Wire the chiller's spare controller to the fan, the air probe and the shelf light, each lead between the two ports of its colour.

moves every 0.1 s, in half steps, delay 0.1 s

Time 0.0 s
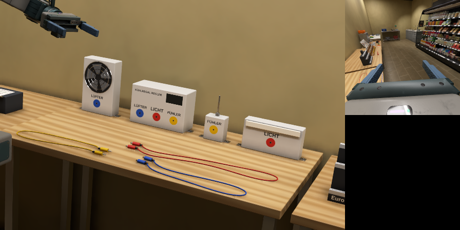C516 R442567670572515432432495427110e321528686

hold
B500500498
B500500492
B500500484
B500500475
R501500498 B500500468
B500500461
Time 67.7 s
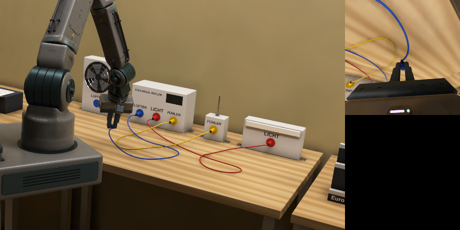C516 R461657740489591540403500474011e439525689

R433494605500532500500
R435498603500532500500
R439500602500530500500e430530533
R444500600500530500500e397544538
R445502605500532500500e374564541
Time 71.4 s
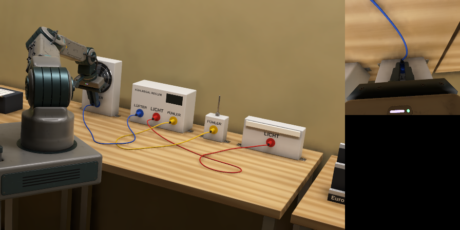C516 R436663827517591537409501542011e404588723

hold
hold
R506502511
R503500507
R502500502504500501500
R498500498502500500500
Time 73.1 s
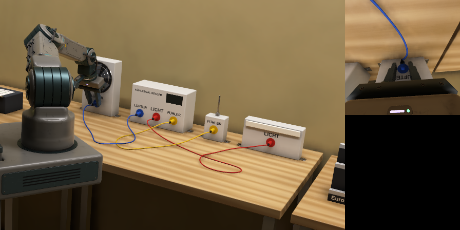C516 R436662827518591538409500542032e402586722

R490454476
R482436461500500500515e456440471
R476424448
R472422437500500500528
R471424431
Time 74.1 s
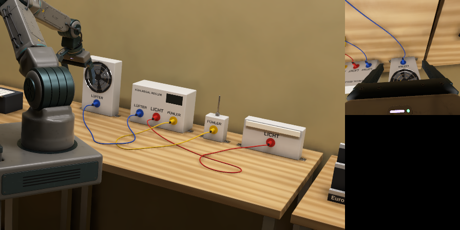C516 R423632800517591538409500542107e383553701

R492490485
hold
hold
R500500500
hold
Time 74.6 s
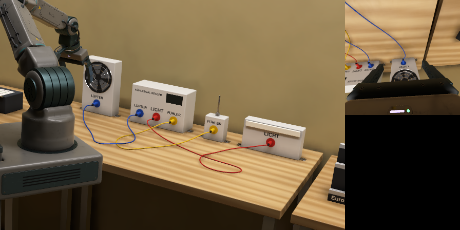C516 R422630798517591538409500542107e380550697

hold
hold
hold
hold
hold
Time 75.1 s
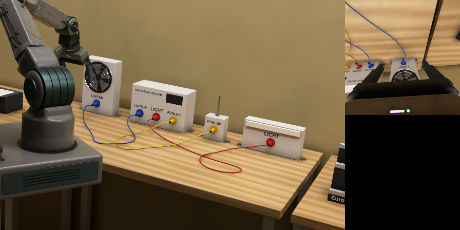C516 R422630797518591538409500542107e380550697

done
